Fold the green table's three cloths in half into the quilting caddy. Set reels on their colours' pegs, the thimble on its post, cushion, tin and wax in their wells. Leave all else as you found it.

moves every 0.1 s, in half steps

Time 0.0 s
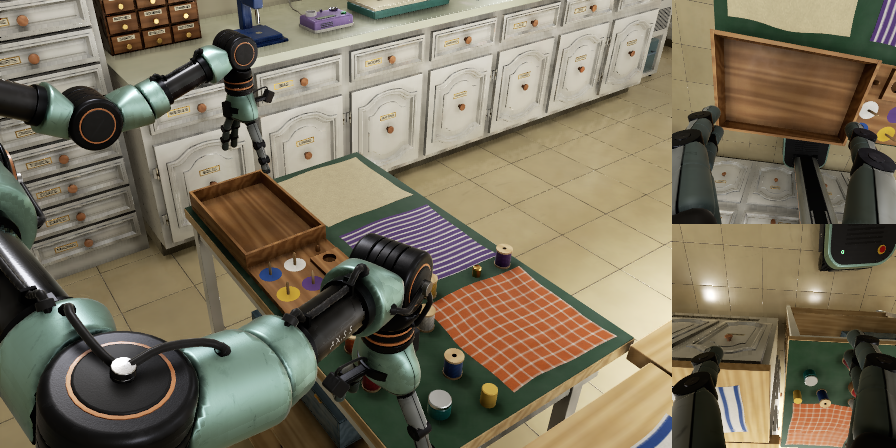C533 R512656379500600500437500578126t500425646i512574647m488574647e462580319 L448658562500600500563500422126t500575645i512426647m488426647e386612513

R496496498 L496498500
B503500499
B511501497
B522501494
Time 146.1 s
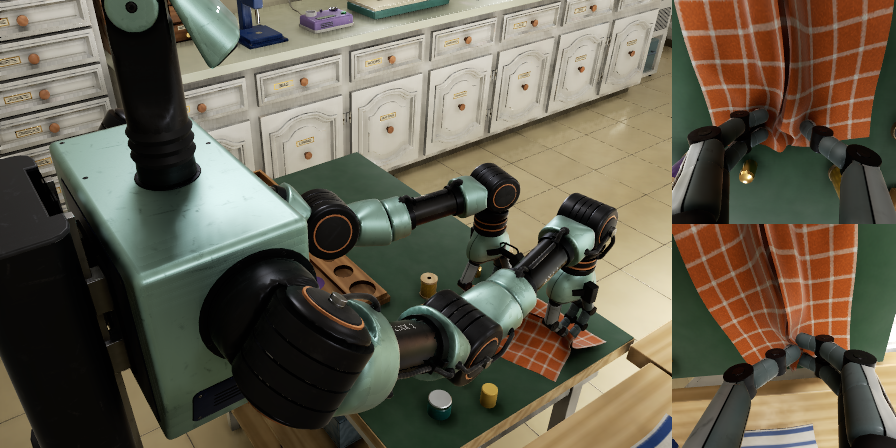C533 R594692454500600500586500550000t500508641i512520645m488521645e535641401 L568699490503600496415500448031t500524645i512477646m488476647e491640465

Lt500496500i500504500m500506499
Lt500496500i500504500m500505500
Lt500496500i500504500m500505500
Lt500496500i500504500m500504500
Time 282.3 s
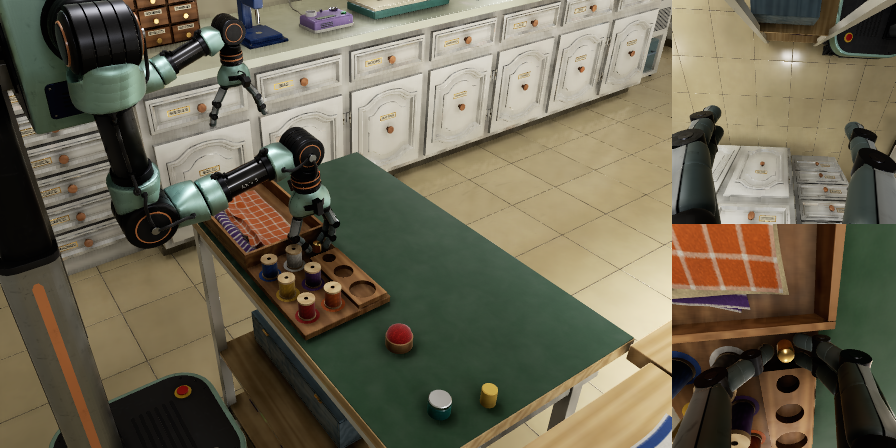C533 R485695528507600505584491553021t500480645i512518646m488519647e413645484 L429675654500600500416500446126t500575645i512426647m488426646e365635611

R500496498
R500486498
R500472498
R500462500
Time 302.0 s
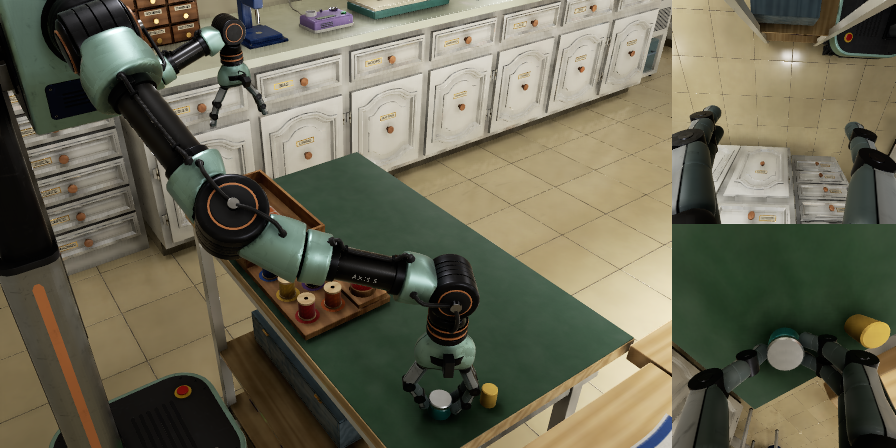C533 R537696422500600500600500500030t500476645i512523646m488523646e462612429 L429675654500600500416500446126t500575645i512426647m488426646e365635611

Ri500491498m500492498
hold
hold
hold
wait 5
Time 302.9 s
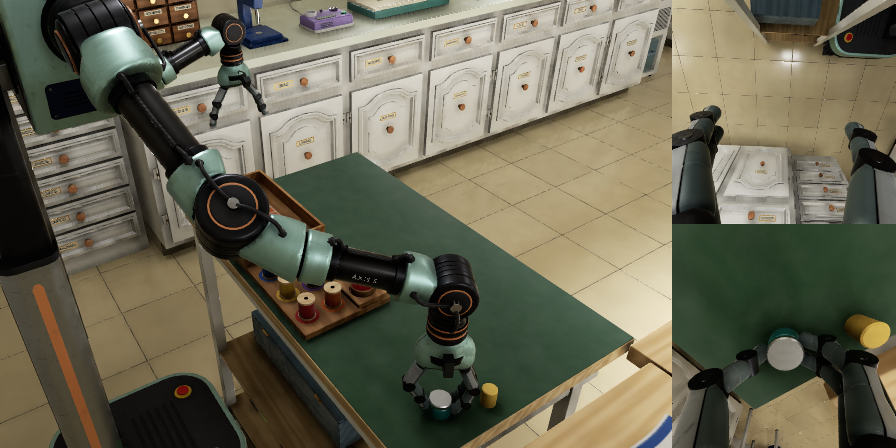C533 R537696422500600500600500500030t500476645i512523646m488523646e462612429 L429675654500600500416500446126t500575645i512426647m488426646e365635611

R497482506
R495468511
R493464511
R492466517
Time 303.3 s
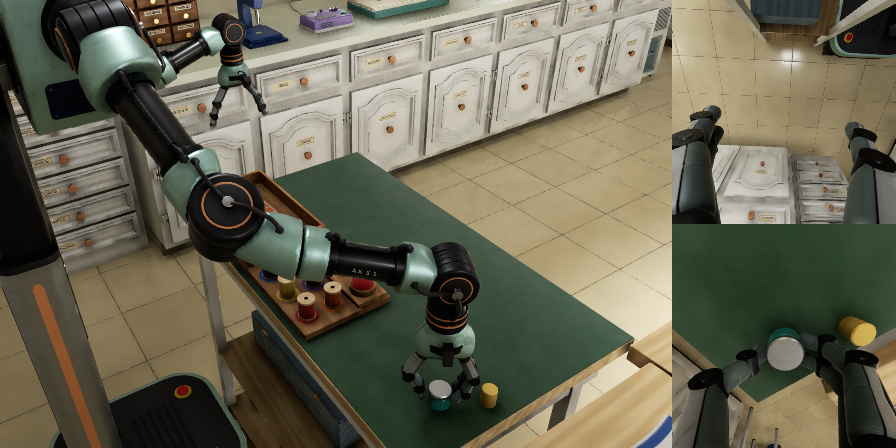C533 R537692424500600500600500500030t500476645i512523646m488523646e460610425 L429675654500600500416500446126t500575645i512426647m488426646e365635611

R491468523
R487474530
R484474534
R481476543
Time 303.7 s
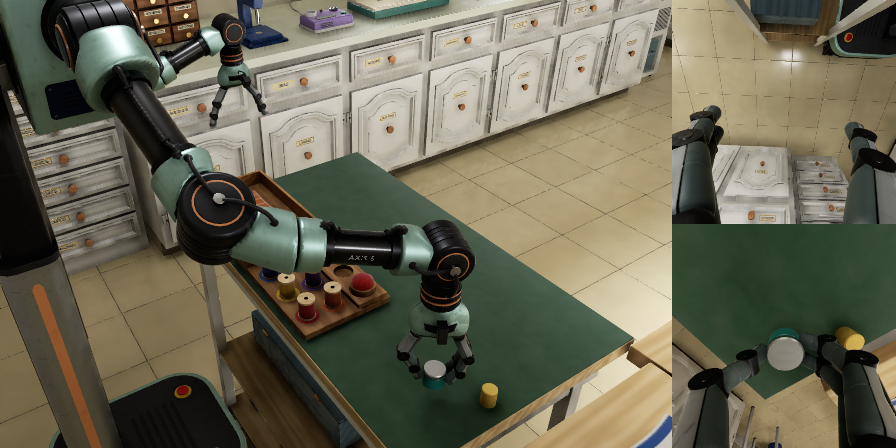C533 R535686430500600499600500500030t500476645i512523646m488523646e458607421 L429675654500600500416500446126t500575645i512426647m488426646e365635611

R478476551
R474478555
R471480558
R471482560
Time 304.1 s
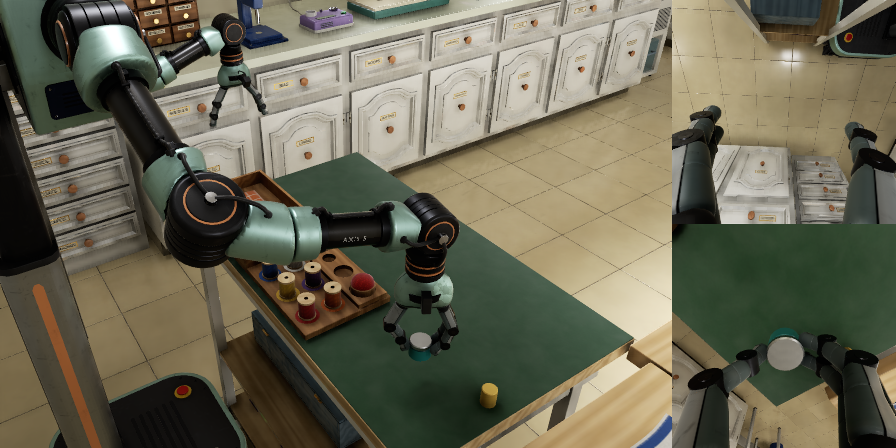C533 R530682442500600499600500500030t500476645i512523646m488523646e456606418 L429675654500600500416500446126t500575645i512426647m488426646e365635611

R471486560
R471490562
R471492562
R473490562
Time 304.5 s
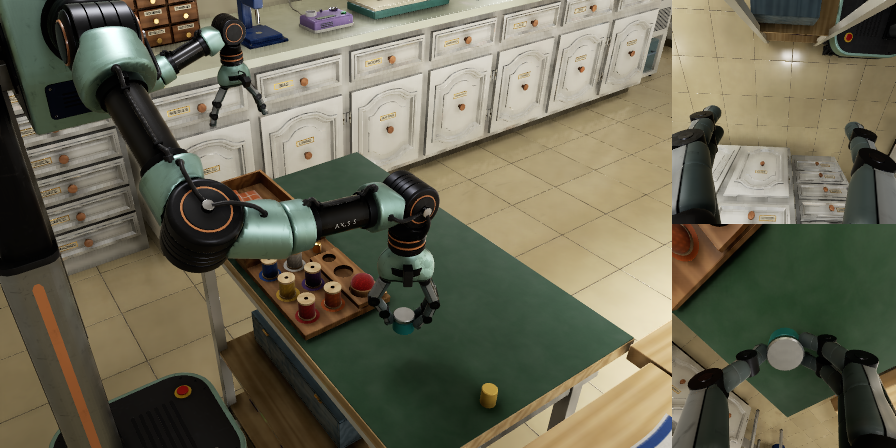C533 R524680455500600499600500500030t500476645i512523646m488523646e454609419 L429675654500600500416500446126t500575645i512426647m488426646e365635611

R471492562
R471492562
R473492562
R473494562
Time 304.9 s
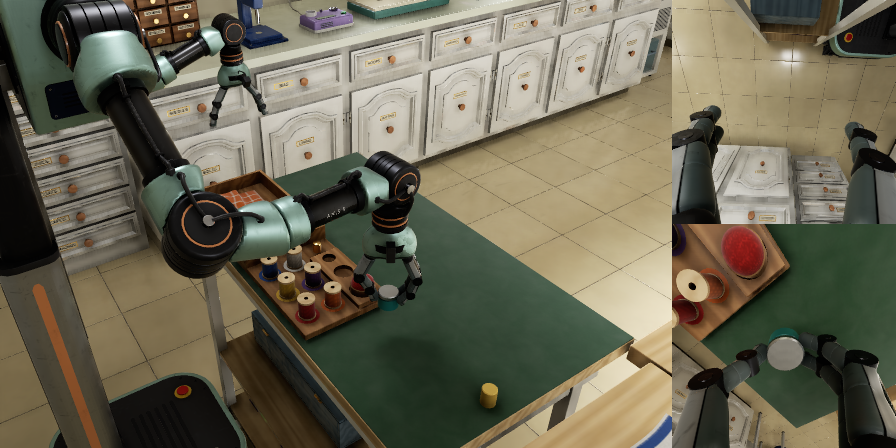C533 R519679469500600500600500500030t500476645i512523646m488523646e452617425 L429675654500600500416500446126t500575645i512426647m488426646e365635610

R471494562
R471494560
R471496558
R471496558
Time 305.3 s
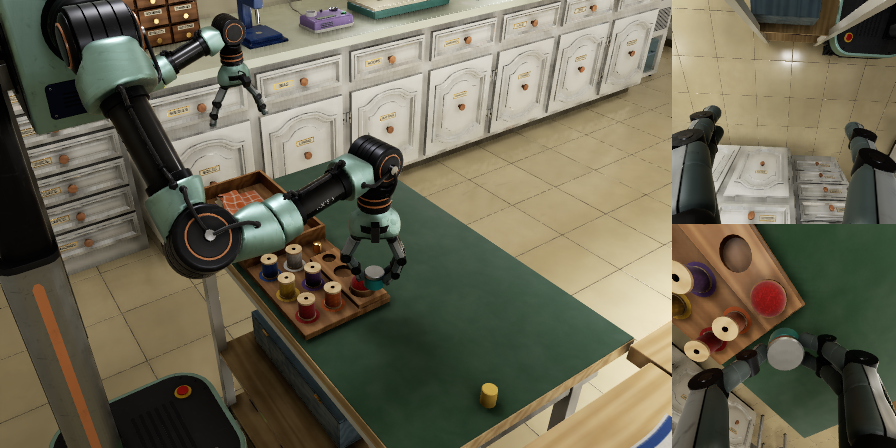C533 R513678482500600500600500500030t500476645i512523646m488523646e449626435 L429675654500600500416500446126t500575645i512426647m488426646e365635610

R470498554
R472498552
R472498550
R471500548
